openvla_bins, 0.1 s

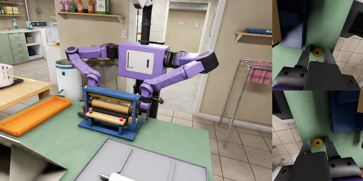R -279 108 1126, -6 91 40, -31 36 -88, 43. L 54 173 1031, -6 91 40, 31 -36 88, 43. Base. Camera 586, 6 -91 -40

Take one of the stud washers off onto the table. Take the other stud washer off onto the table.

129 119 124 128 128 128 116 129 117 123 128 128 128 117 128 128 128
